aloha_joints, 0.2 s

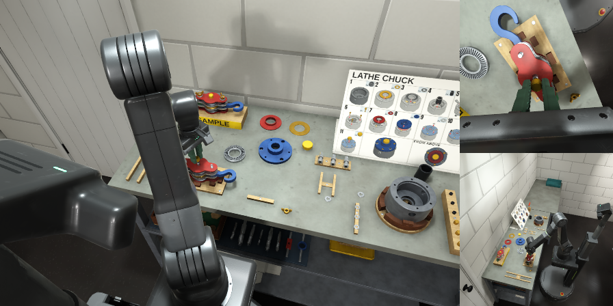R joints -30 29 105 0 46 -34, 430 138 116, 0 0 -100, -90 44 0, 17. Torso joints 502. Base. Camera -203 -214 921, 63 23 -75, 28 -96 -7
[-0.525, 0.499, 1.833, -0.005, 0.808, -0.587, 0.15, 0.502, 0.000, 0.000, 0.000]

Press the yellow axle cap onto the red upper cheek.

[-0.522, 0.500, 1.834, -0.005, 0.807, -0.590, 0.08, 0.502, 0.000, 0.000, 0.000]
